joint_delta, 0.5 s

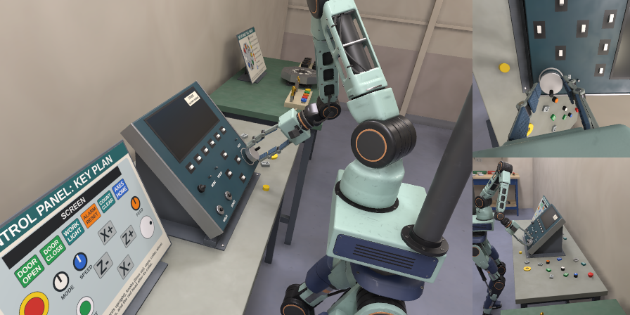R joints 33 36 -36 136 104 60 100, 359 -298 927, 70 0 -71, 69 24 68, 54. Torso joints 389. Base. Camera 168 808 1480, 21 -86 -47, -96 -28 9

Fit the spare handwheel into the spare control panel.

R497517513491523499494491 B500500500
